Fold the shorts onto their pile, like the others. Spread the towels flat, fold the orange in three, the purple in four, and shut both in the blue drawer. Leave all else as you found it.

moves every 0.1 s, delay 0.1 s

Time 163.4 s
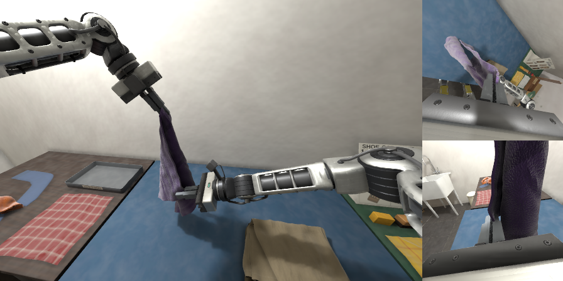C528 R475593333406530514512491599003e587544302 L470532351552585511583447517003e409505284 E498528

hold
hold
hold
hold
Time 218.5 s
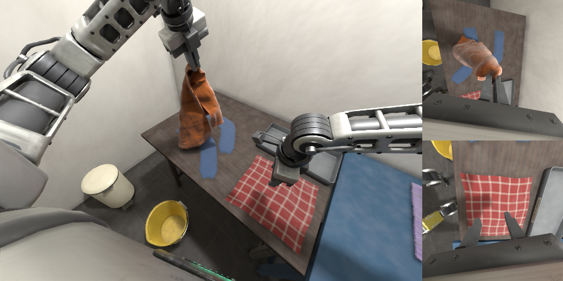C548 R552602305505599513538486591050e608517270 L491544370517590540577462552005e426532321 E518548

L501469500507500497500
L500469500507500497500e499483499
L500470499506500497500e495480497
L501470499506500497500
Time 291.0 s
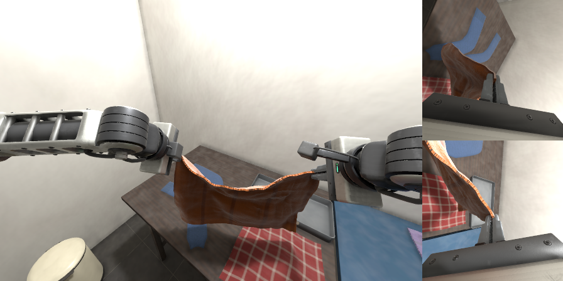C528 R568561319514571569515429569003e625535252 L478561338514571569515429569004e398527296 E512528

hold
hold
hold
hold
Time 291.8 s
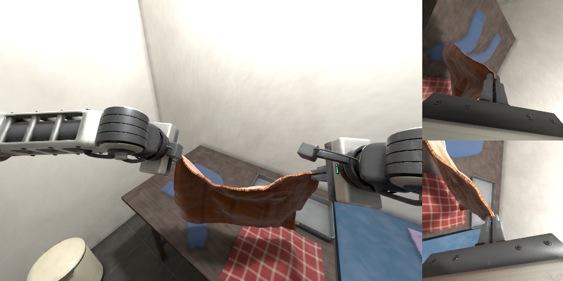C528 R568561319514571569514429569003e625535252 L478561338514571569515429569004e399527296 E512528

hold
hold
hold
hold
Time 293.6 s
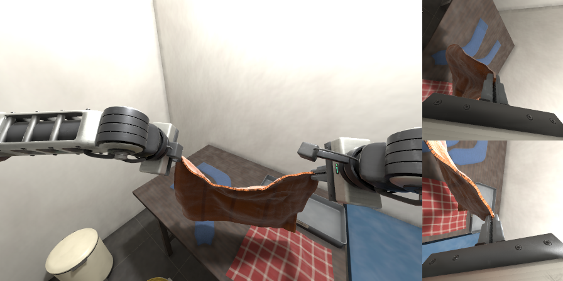C528 R568561319514571569514429569003e625535252 L478561338514571569515429569004e398527296 E512528

R499499500 L499500499 B483499562
B482499568
L499500499500499500500 B481499573
B480499577
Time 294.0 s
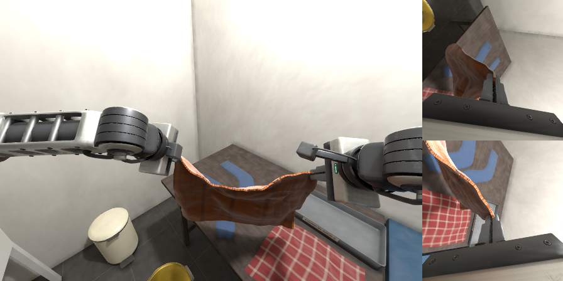C528 R568561320514571569515429569003e625535252 L478561338514571569515429569004e398527296 E512528

R500500500500499499500 L500499500 B479498580
B479498581
B479498580
L500500500 B479499579
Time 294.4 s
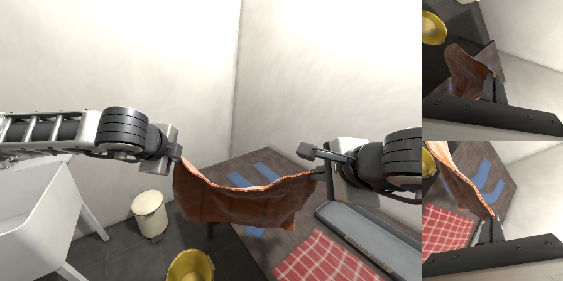C528 R568561320514571569514429569003e624535255 L478561338514571569514429569004e396527292 E512528

B480499576
B481499572
B482499567
B484499560
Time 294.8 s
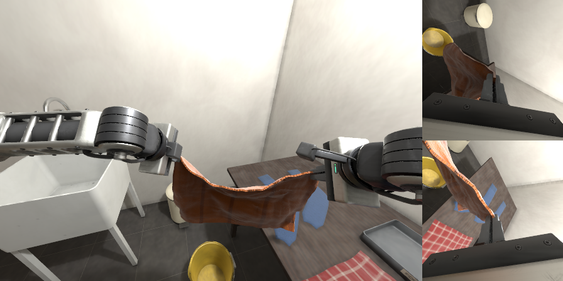C528 R568561320514571569514429569003e624535255 L478561338514571569514429569004e396527292 E512528

B486499553
L501500500 B488499544
R501500500 B491500535
R501500499 L501500500 B493500526
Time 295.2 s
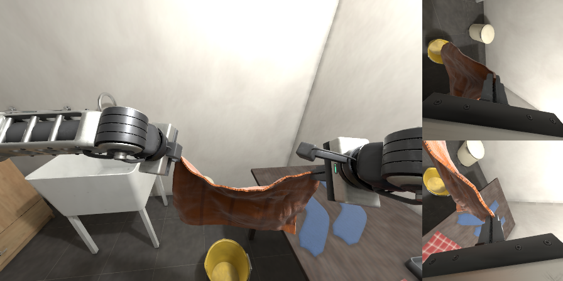C528 R568561320514571569514429569003e625535254 L478561338514571569514429569004e398527295 E512528

R501500500500500500500 B496500516
R501500500 L501500501 B498500506
B494500500
B484500499
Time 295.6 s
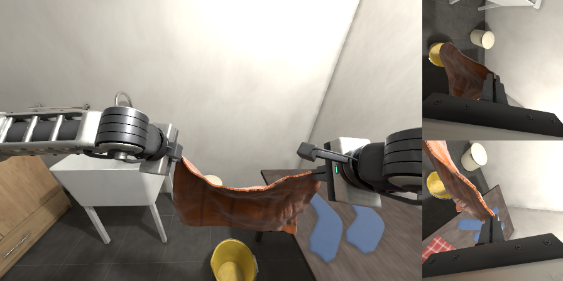C528 R568561320514571569514429569003e625535252 L478561338514571569514429569004e399527296 E512528

B471500500
B461500500
L500499498 B452500500
R500500499 B445500500
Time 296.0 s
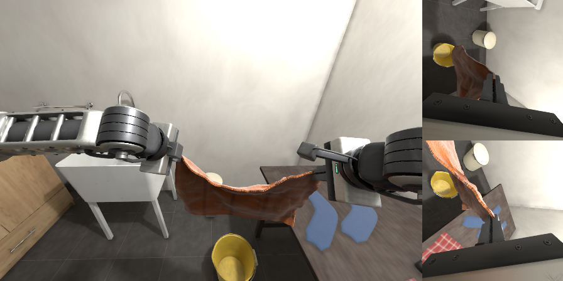C528 R568561320514571569514429569003e625535252 L478561338514571569514430569004e399527296 E512528

B439500500
B435500500
B433500499
B433500499
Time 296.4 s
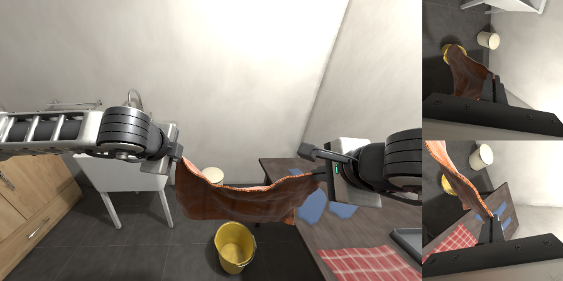C528 R568561319514571569514429569003e625535248 L478561338514571569514429569004e398527293 E512528

B436500500
B440500500
B446500500
B453500500
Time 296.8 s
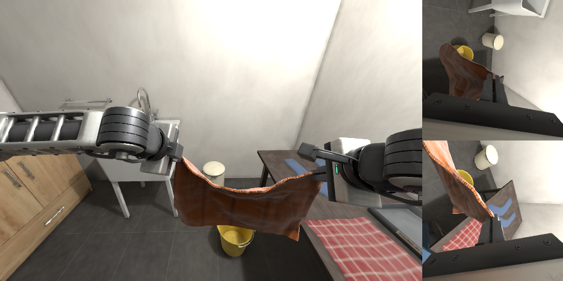C528 R568561320514571569514429569003e625535250 L478561338514571569514429569004e398527294 E512528

B462500500
B472500499
B483500499
hold
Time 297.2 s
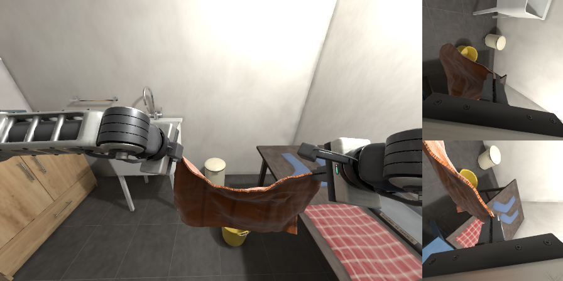C528 R568561320514570570514429569003e625535252 L478561338514571569514429569004e399527296 E512528

B500500496
B502500489
B502500480
B502500472
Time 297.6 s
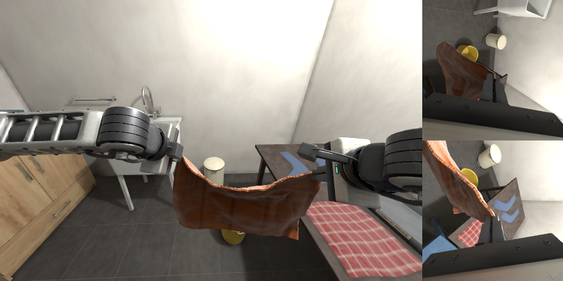C528 R568561319514571569514429569003e626535251 L478561338514571569514429569004e400527297 E512528

R501500499 L501500500500501500500 B502500465
B503500458
B503500451
R501500500500501500500 B504500444
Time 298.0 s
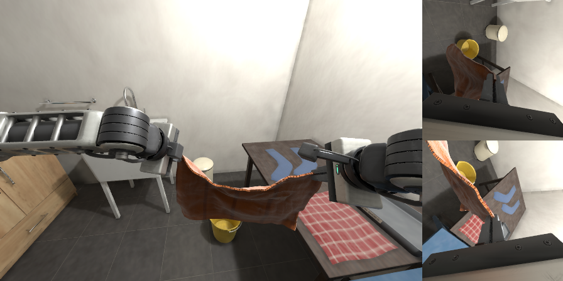C528 R568561319514571569514429569003e626535249 L479561338514571569515429569004e400527298 E512528

B505499438
L501500500 B506499433
B506500429
B506500425
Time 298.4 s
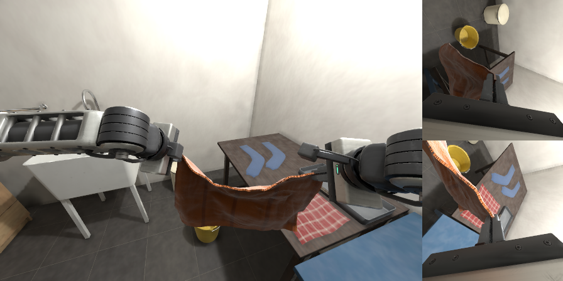C528 R569561319515571569514429569003e625535252 L479561338514571569515429569004e399527296 E512528

B506499422
B506499420
B506500418
B506500416
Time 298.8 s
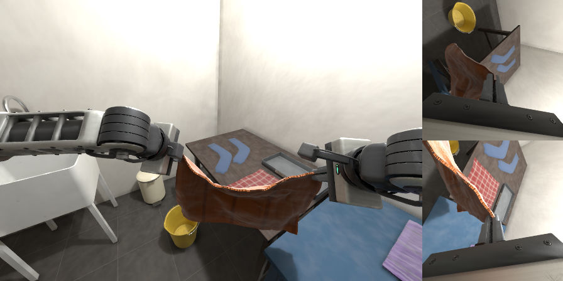C528 R569561319515571569514429569003e626535248 L479561338514571569515430569004e401527300 E512528

B507499416
B507499417
R501500500 B507500418
B506500420
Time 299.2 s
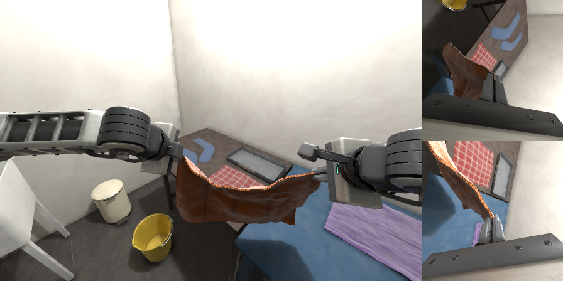C528 R569561319515571569514429569003e626535248 L479561338514571569515430569004e401527300 E512528

B506499423
B506499427
B505500431
B505500435
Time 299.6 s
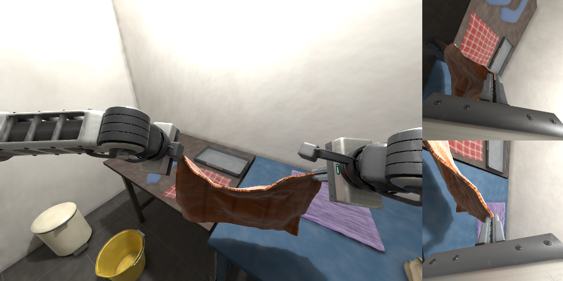C528 R569561319515571569514429569003e626535249 L479561338514571569515430569004e401527299 E512528

B505500441
B504500447
L500500500 B503500454
R499500500 B503500460
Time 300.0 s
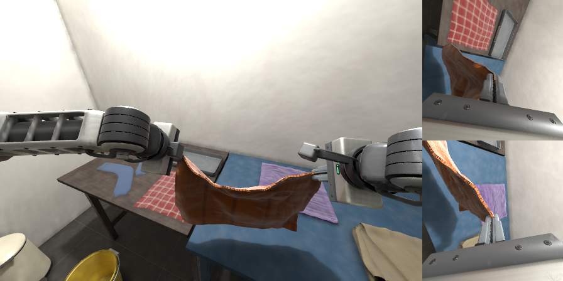C528 R569561319515571569514429569003e625535252 L479561338514571569515430569004e399527296 E512528

B503500468
L499500500 B502500475
B502500483
R499499500 B501500491
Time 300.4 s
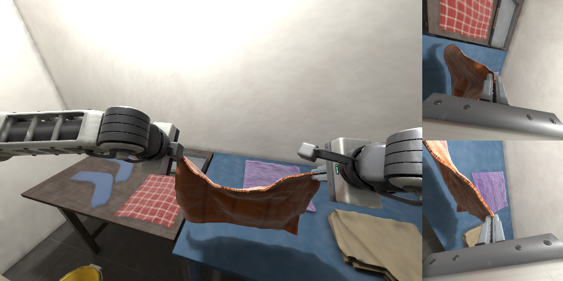C528 R568561319515571569514429569003e625535252 L479561338514571569515429569004e399527296 E512528

L499500500
hold
hold
hold
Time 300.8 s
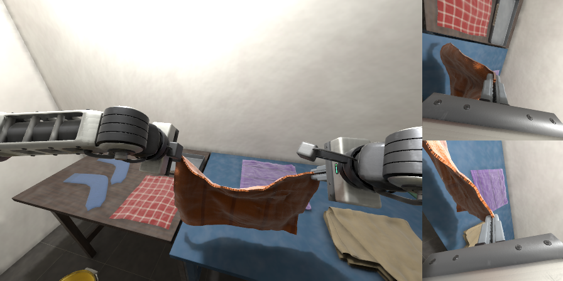C528 R568561320515571569514429569003e625535252 L478561338514571569515429569004e399527296 E512528

hold
hold
hold
hold
